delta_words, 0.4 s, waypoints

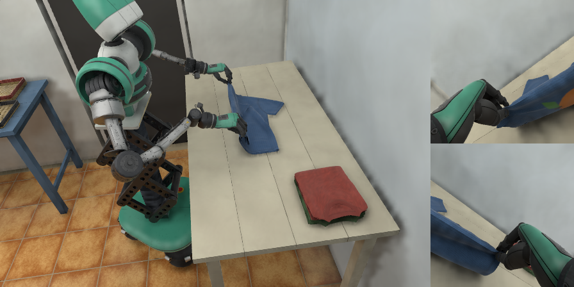R 25 824 1035, 51 86 6, 86 -51 9, 0, tips 14 37 125, 20 51 126, 5 51 126, -12 47 122, -28 49 109. L -15 824 1464, 51 86 4, -86 51 -8, 0, tips 14 -37 125, 22 -52 126, 2 -51 126, -12 -47 122, -28 -49 109. Base. Camera 1751, -7 65 76, 99 11 0

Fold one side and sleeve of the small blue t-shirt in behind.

R left 28 down 34 near 2 tipleft 1t504533484i500481492m500490495r500500500l500500500 L left 29 down 33 near 3 tipleft 1t504466484i497518492m503511494r500499500l500499500
